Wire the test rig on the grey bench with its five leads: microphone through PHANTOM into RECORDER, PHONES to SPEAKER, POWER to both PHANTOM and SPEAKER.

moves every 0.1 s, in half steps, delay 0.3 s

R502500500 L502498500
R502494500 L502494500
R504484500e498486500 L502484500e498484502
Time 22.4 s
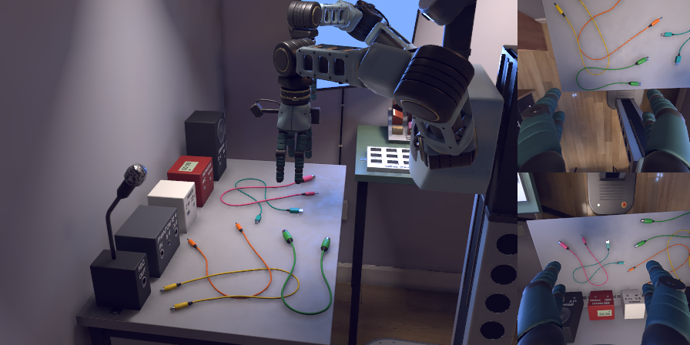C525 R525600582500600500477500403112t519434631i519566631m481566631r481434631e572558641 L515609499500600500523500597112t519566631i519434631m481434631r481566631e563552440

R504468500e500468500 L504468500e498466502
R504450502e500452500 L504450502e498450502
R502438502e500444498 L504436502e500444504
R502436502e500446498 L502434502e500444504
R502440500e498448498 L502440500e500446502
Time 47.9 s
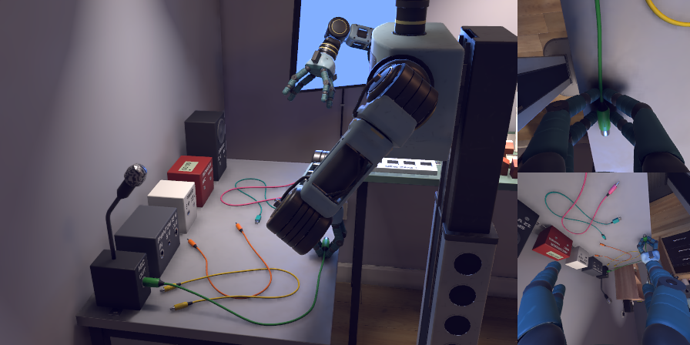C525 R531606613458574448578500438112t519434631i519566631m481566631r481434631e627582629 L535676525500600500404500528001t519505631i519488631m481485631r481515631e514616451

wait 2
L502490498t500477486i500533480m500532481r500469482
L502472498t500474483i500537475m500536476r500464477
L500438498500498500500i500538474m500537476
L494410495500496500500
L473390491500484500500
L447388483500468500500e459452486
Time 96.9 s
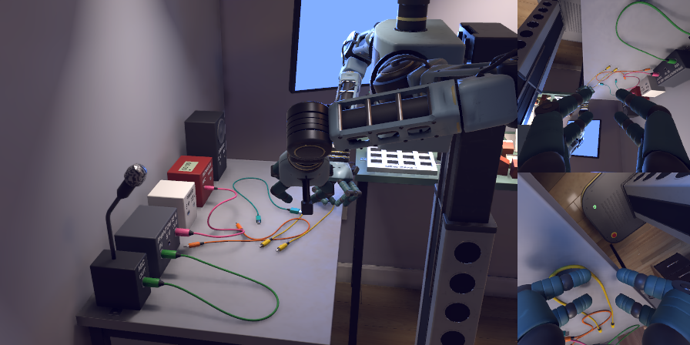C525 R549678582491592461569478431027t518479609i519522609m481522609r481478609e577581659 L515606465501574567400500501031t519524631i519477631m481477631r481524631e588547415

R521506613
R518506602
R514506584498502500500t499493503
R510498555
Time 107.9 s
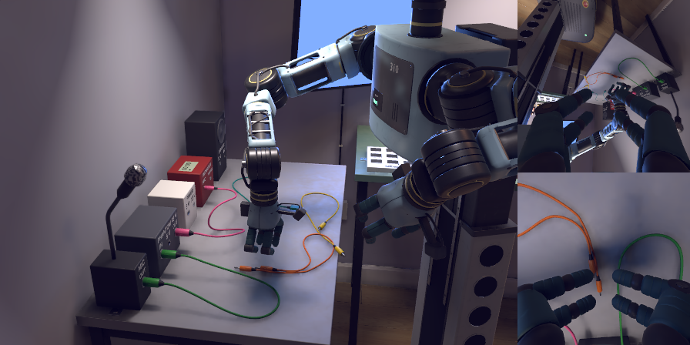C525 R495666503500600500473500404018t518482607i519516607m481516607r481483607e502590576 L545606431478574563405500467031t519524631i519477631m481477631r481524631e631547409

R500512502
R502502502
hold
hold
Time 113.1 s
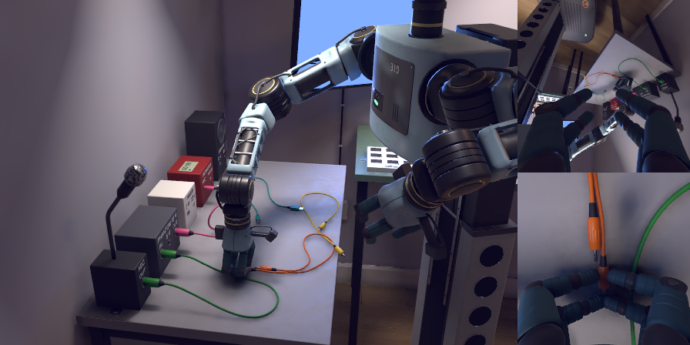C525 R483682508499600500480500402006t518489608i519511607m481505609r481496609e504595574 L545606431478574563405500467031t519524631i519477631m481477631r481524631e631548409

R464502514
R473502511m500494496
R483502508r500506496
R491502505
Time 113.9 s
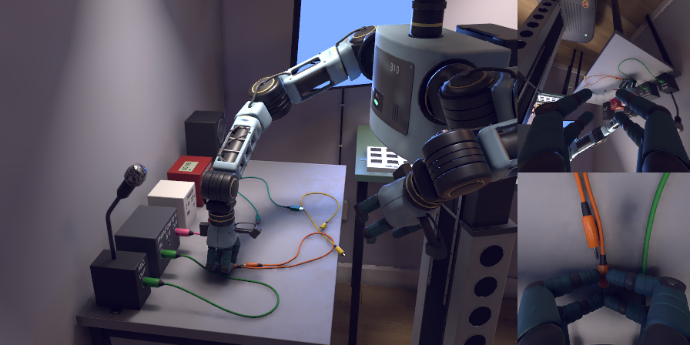C525 R474681511500600500480500402004t518489607i519510607m481506610r481495610e504595574 L545606431478574563405500467031t519524631i519477631m481477631r481524631e631547409

hold
hold
hold
hold
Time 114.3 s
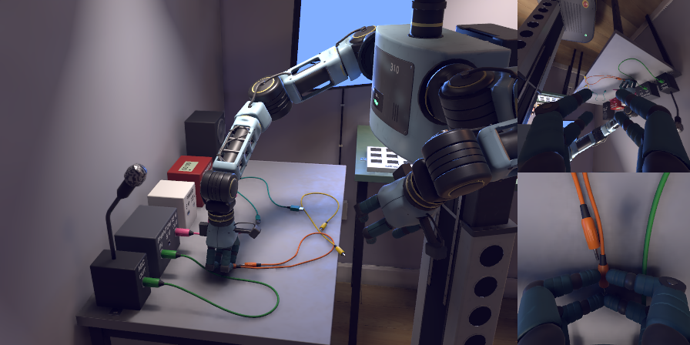C525 R474681511500600500480500402004t518489607i519510607m481506610r481495610e504595574 L545606431478574563405500467031t519524631i519477631m481477631r481524631e631547409

R502500502
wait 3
Ri500499500m500495496r500505496
Rt500497501i500502501m500501498r500499498
Rt500493501i500507502m500509499r500490499
Rt500491501i500510502m500514499r500486499
Rt500493501m500514500r500487500
Rm500511500
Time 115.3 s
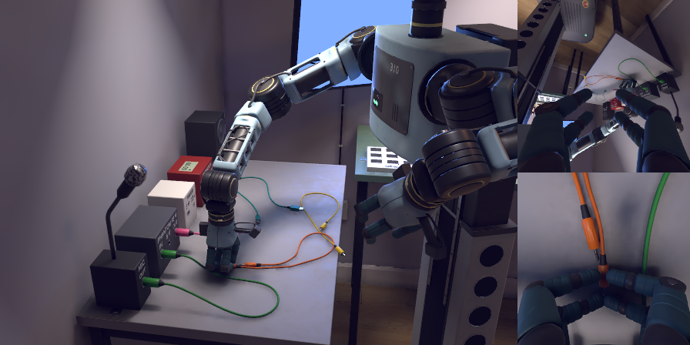C525 R474681511500600500480500402005t518489608i519511607m481506610r481494610e504595574 L545606431478574563405500467031t519524631i519477631m481477631r481524631e631547409

Rm500508499
hold
hold
Rm500501500
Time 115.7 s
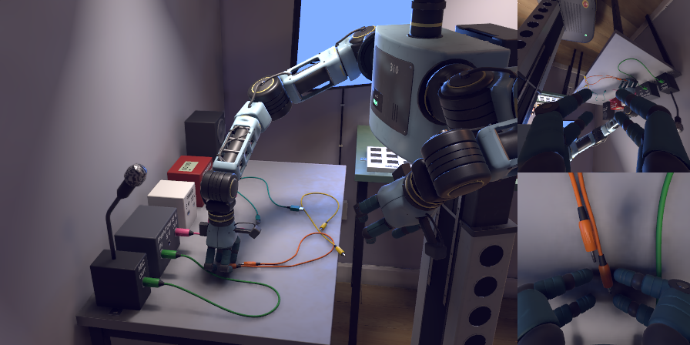C525 R474681511500600500480500402023t518480609i519520609m481520609r481481609e504595574 L545606431478574563405500467031t519524631i519477631m481477631r481524631e631547409

Rm500499501
R500496500
R502490500m500498501
R502474500m500498501
R506460501m500498501
R516452500m500498500
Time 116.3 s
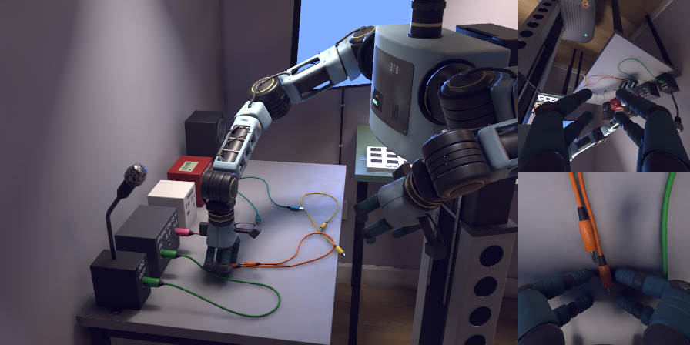C525 R474681511500600500480500402024t518480609i519520609m481524609r481480609e504595574 L545606431478574563405500467031t519524631i519477631m481477631r481524631e631547409

R528454497
R543466494
R547480493
R543490494
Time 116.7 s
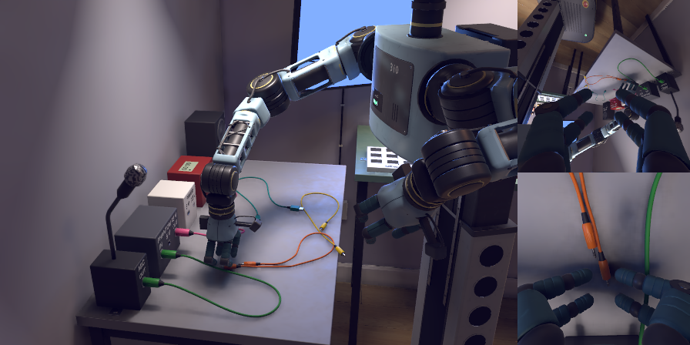C525 R474676510499600500480499402024t518480609i519520609m481521610r481479609e503592576 L545606431478574563405500467031t519524631i519477631m481477631r481524631e631547409

R530496497
hold
R508500501
hold
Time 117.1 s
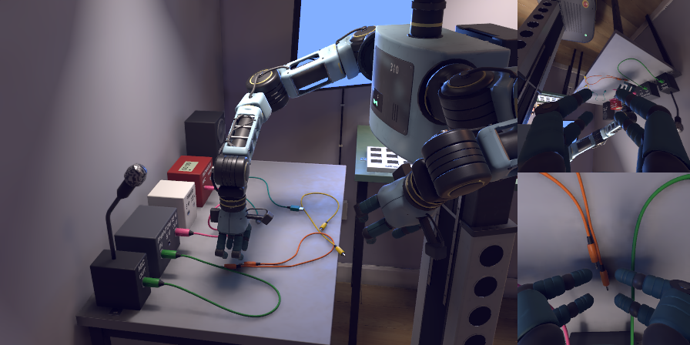C525 R481671509499600500480499402024t518480609i519520609m481521609r481479609e502591579 L545606431478574563405500467031t519524631i519477631m481477631r481524631e631547409

hold
hold
R514500503502500496500
R529500507505500492500
R557500514508498485500
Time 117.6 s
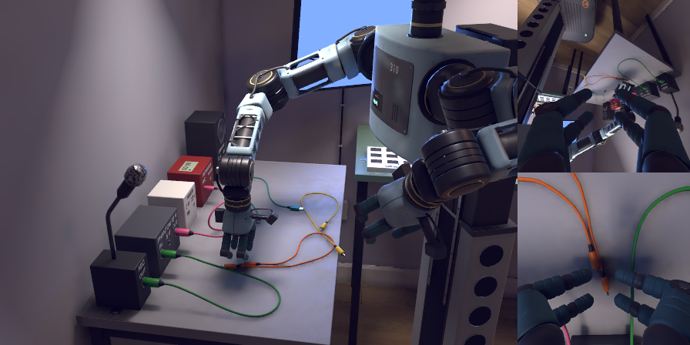C525 R483671509500600500480500402024t518480609i519520609m481521609r481479609e502591579 L545606431478574563405500467031t519524631i519477631m481477631r481524631e631547409

R580498520510498477500e501502506
R600498524513496471500e503504506
R610498525513496469500e504508504
R614500526515498467500
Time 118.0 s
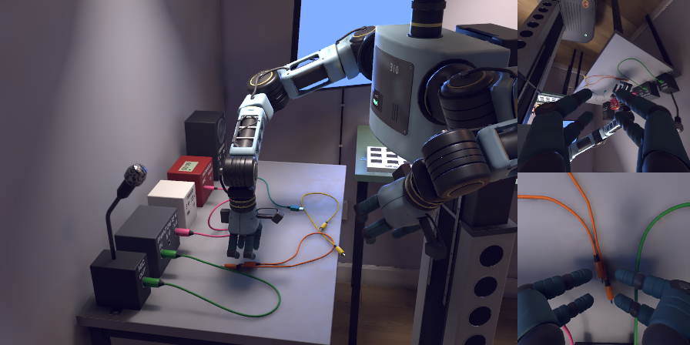C525 R491672511507600503481505402024t518480609i519520609m481521609r481479609e503592580 L545606431478574563405500467031t519524631i519477631m481477631r481524631e631547409

R610504525515500469500
R596512524515500473500
R576522520510500479500
R551532513508500485500
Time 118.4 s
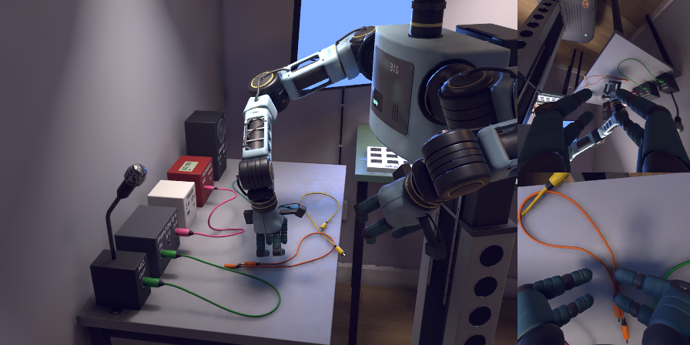C525 R510672515524596512484516403024t518480609i519520609m481521609r481479609e504594580 L545606431478574563405500467031t519524631i519477631m481477631r481524631e631548409

R527536507
R512530503
R502520502
R491510505
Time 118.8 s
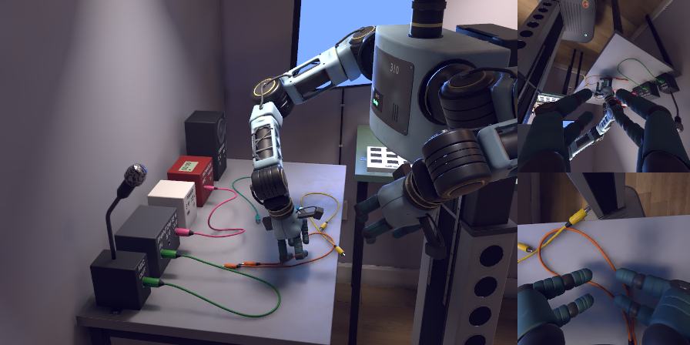C525 R520675517533593517486522404024t518480609i519520609m481521609r481479609e505597580 L545606431478574563405500467031t519524631i519477631m481477631r481524631e631548409

R481504510
R468502521
R458500534
R455500548
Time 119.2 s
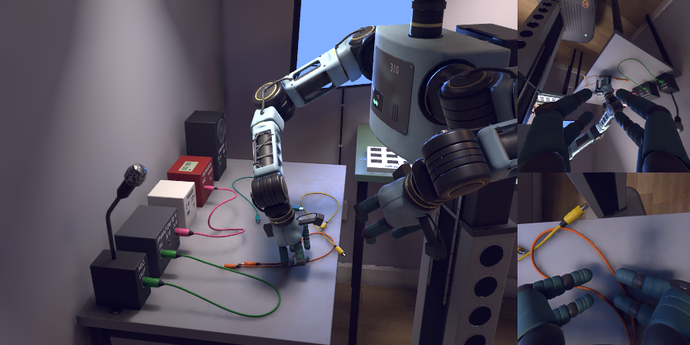C525 R520679517534592517486523404024t518480609i519520609m481520609r481479609e506599579 L545606431478574563405500467031t519524631i519477631m481477631r481524631e631548409

R456500556
R466500559m500501501e498482540
R478500558
R493500552
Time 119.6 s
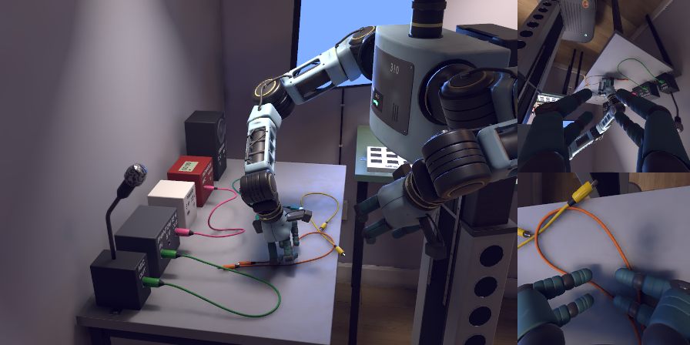C525 R512679524534593517486523404024t518480609i519520609m481520608r481479609e506598584 L545606431478574563405500467031t519524631i519477631m481477631r481524631e631548409

R502500542m500501501
R505498531
R504496519
R501484508m500501501
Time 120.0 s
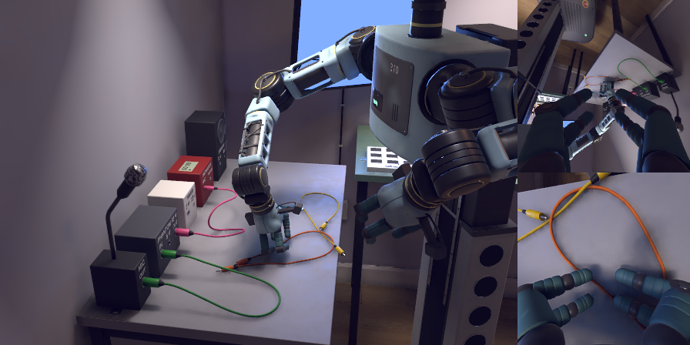C525 R509679533534593517486522404024t518480609i519520609m481520609r481479609e506595591 L545606431478574563405500467031t519524631i519477631m481477631r481524631e631548409

R498470500
R487460489498498504500
R473462473493494509500m500500499
R452474455490490519500
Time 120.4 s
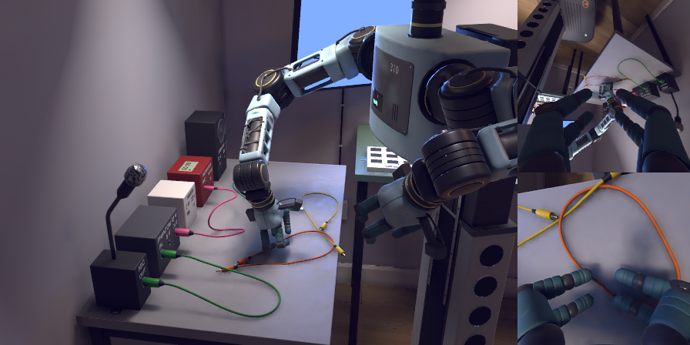C525 R509677535534593517486523404024t518480609i519520609m481521610r481479609e506594593 L545606431478574563405500467031t519524631i519477631m481477631r481524631e631548409

R436486437485488525500
R425494428483488528500
R421498424483488530500e487494450
R421498424483488530500e487490448
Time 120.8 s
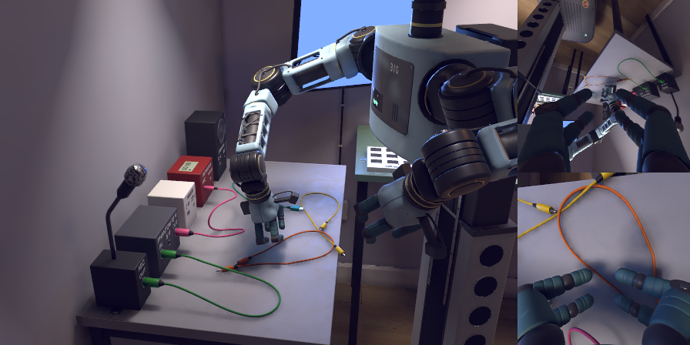C525 R504672530527595514488518402024t518480609i519520609m481521609r481479609e505592592 L545606431478574563405500467031t519524631i519477631m481477631r481524631e631548409

R427498428483488528500
R442498442483492524500
R458498460488494517500
R476498477493498511500
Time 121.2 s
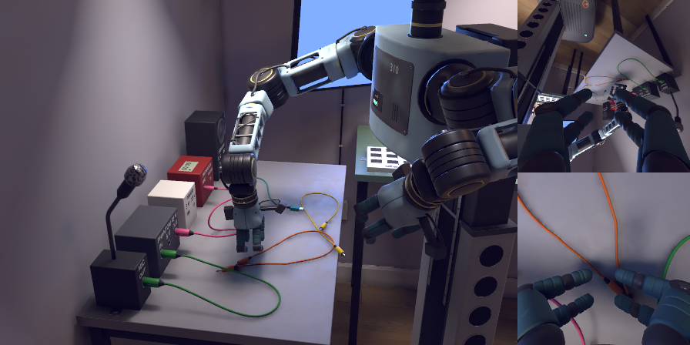C525 R488672515508599506494506400024t518480609i519520609m481521609r481479609e502590581 L545606431478574563405500467031t519524631i519477631m481477631r481524631e631547409

R491498491495498506500
R498500500
hold
hold
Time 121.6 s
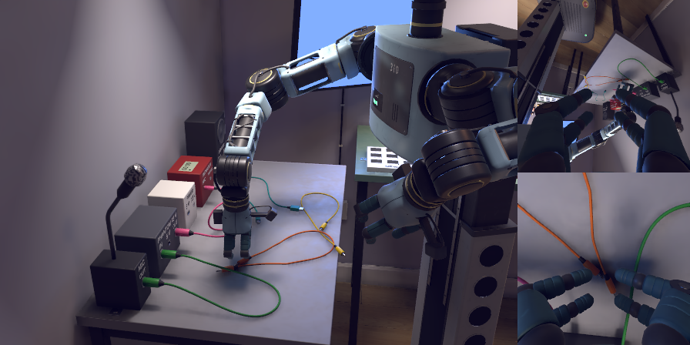C525 R483671509501600501496501400024t518480609i519520609m481521609r481479609e502590578 L545606431478574563405500467031t519524631i519477631m481477631r481524631e631547409

hold
R505500507500490500500
R509500513500476500500
R518498524500452500500
R525498533500430500500
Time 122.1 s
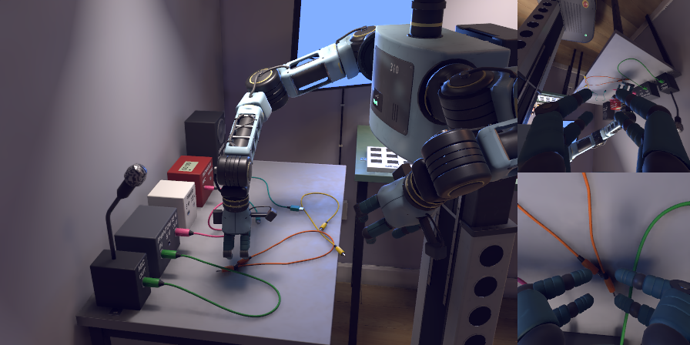C525 R483672509500600500497500400024t518480609i519520609m481521609r481479609e502591579 L545606431478574563405500467031t519524631i519477631m481477631r481524631e631547409

R530498541500414500500
R530500541500412500500e498480536
R525500535500428500500
R518500524500448500500
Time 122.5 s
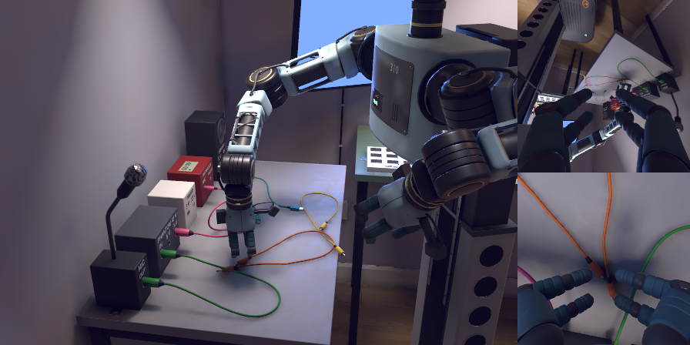C525 R485671512500600500520500402024t518480609i519520609m481521609r481479609e502590582 L545606431478574563405500467031t519524631i519477631m481477631r481524631e631547409

R511500515500472500500
hold
R504500504500496498500
hold
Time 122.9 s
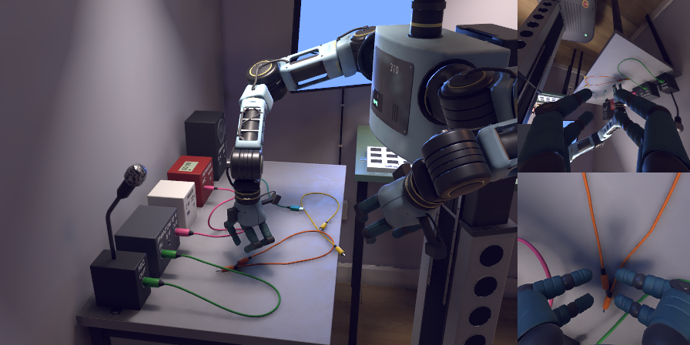C525 R489672518499600500560500420024t518480609i519520609m481521609r481479609e502587588 L545606431478574563405500467031t519524631i519477631m481477631r481524631e631548409

hold
hold
R502504502500496502500t500501499i500498499m500499499r500502499
R502512504500490502500t500503498i500495497m500496498r500505497
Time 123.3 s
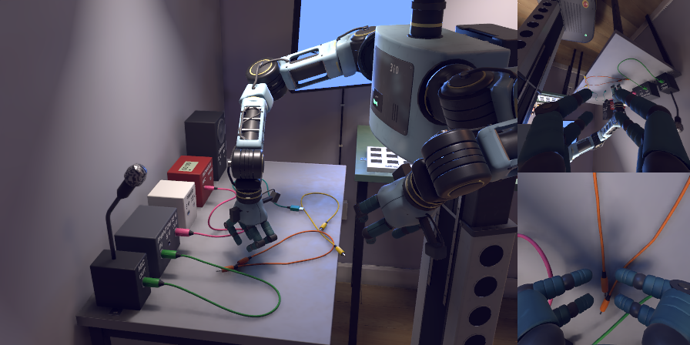C525 R490672519500600500565500424024t518480609i519520609m481521609r481479609e502587588 L545606431478574563405500467031t519524631i519477631m481477631r481524631e631548409

R501524506t500501499i500498499m500499499r500502499
R502534504500494500500t500503499i500496498m500496498r500504498
R502540504t500501502i500500502m500499502r500500502
R500540502t500501500i500498500m500498500r500502500
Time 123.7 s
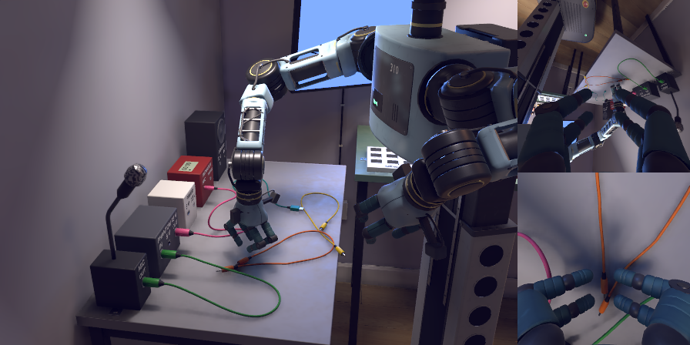C525 R490673519500600500567500426020t518482608i519518608m481519608r481482608e502587588 L545606431478574563405500467031t519524631i519477631m481477631r481524631e631548409

R502532502t500499501i500501502m500502502r500499502
R502520502t500500501m500500501
R502510500t500500501
R502506500
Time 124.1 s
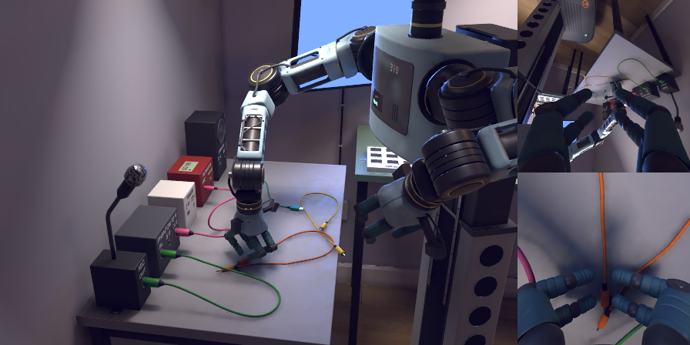C525 R489680519500600500568500427017t518483608i519516608m481517608r481483608e503590587 L545606431478574563405500467031t519524631i519477631m481477631r481524631e631548409

R502504500
R502504500
hold
R502504502
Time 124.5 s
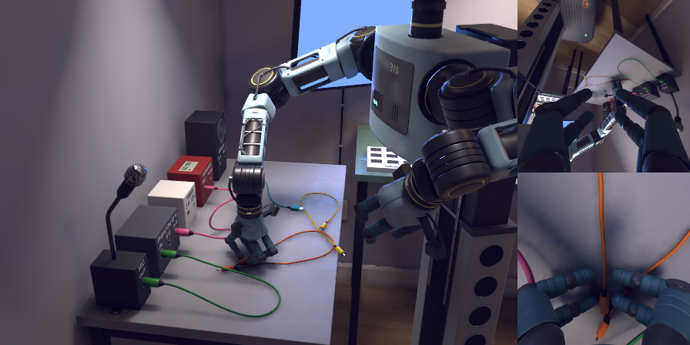C525 R490682519500600500568500427018t518483609i519517609m481517609r481483609e503591586 L545606431478574563405500467031t519524631i519477631m481477631r481524631e631548409

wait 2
R502506502t500505500i500495500m500496501r500505500
R502508502
Rt500505500i500495500m500496501r500505500
Rt500505501i500495501m500496501r500505501
Rt500504501i500496501m500496501r500504501
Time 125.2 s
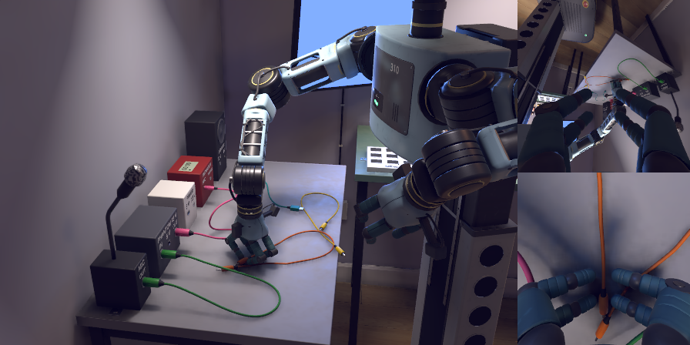C525 R490682519500600500568500427011t518486609i519514609m481515608r481486609e503592586 L545606431478574563405500467031t519524631i519477631m481477631r481524631e631548409

Rt500504501i500496501m500501501r500499501
Rt500505500i500495500r500498500
Rt500505500i500495500
Rt500505500i500495500
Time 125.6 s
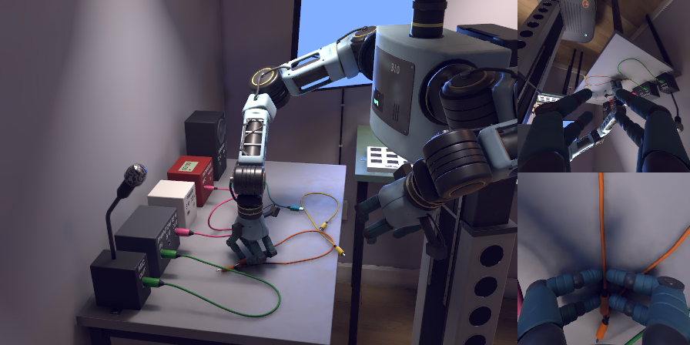C525 R490682519500600500568500427001t518492609i519509609m481513609r481489609e503592586 L545606431478574563405500467031t519524631i519477631m481477631r481524631e631548409

Rt500501499i500497498m500498499r500503498
Rt500503497i500493495m500493496r500508495
Rt501506495i500489491m500489493r500512492
Rr500511493
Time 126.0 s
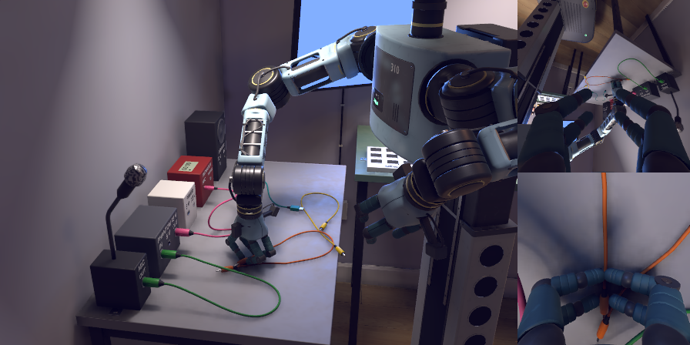C525 R490681519500600500568500427000t518495609i519508610m481514608r481487609e503592586 L545606431478574563405500467031t519524631i519477631m481477631r481524631e631548409

hold
Rt500506496
hold
hold
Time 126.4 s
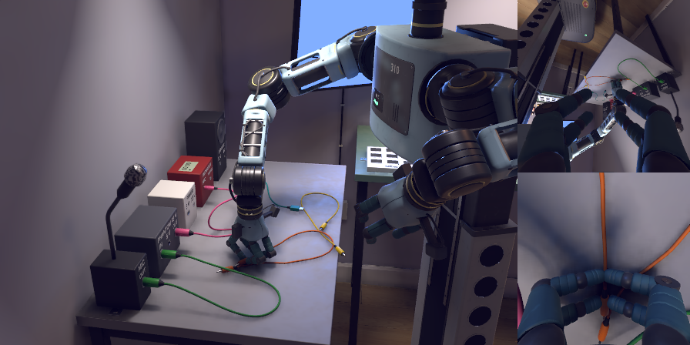C525 R490682519500600500568500427000t519495608i519507608m481511607r481490607e503592585 L545606431478574563405500467031t519524631i519477631m481477631r481524631e631548409

R502496504
R501486506
R503466506
R505450507
R506450505i500490493m500492496r500508495
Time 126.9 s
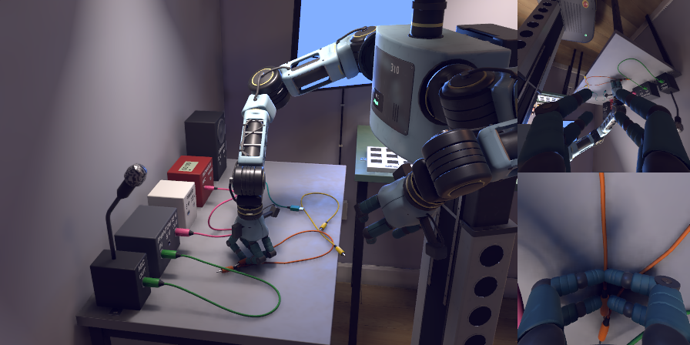C525 R490682519500600500568500427000t519495608i519507608m481511607r481491607e503592586 L545606431478574563405500467031t519524631i519477631m481477631r481524631e631548409

R504462504m500495498r500505497
R504478502i500489493m500496498r500504498
Rt500507495i500489492m500495497r500505497
Rm500495497
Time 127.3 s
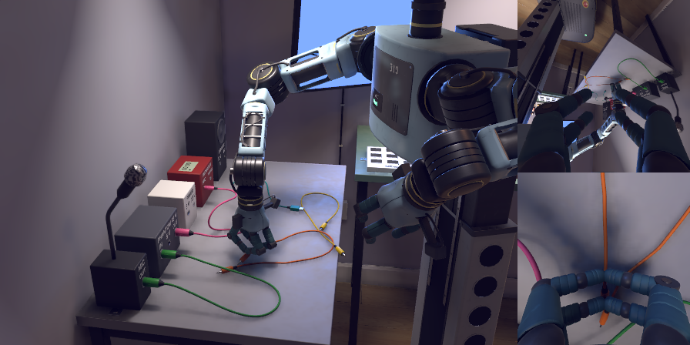C525 R490675520499600500568500427000t519495608i519507608m481507604r481495605e503589588 L545606431478574563405500467031t519524631i519477631m481477631r481524631e631548409

Rt500507495
Ri500489492
hold
R501500506
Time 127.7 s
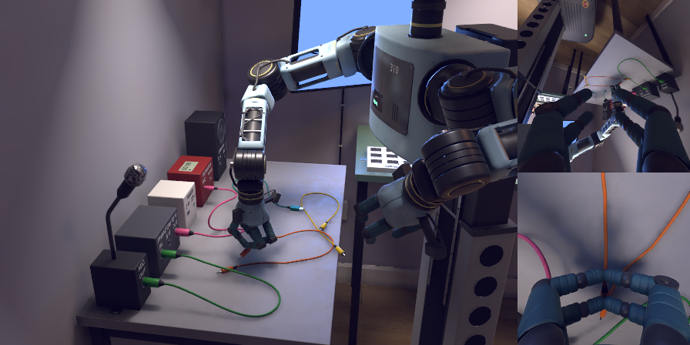C525 R491673520500600500568500427000t519495608i519507609m481507605r481495605e502588589 L545606431478574563405500467031t519524631i519477631m481477631r481524631e631548409

R503500512500504500500
R506502525500508500500
R510506539500514500500e507494531
R511514545500514500500
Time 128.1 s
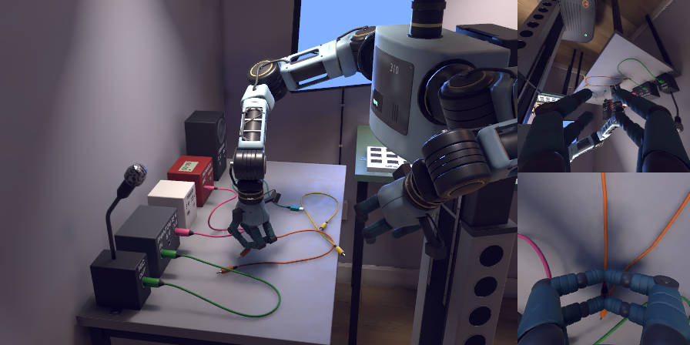C525 R491673520500600500568500427000t519495608i519507609m481507605r481495606e503587590 L545606431478574563405500467031t519524631i519477631m481477631r481524631e631548409

R512526541500514500500
R509530529
R504528517
R503520508500502500500
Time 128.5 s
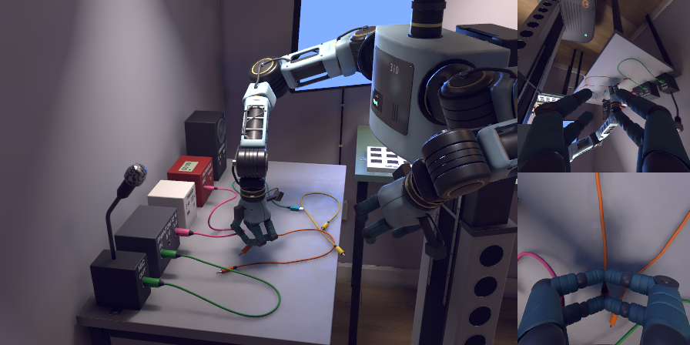C525 R492674526500600500563500422000t519495608i519507609m481507605r481495606e504587594 L545606431478574563405500467031t519524631i519477631m481477631r481524631e631548409

hold
Rt500505497i500492495m500498500r500502499
Ri500493495m500499500
Ri500492494m500498500
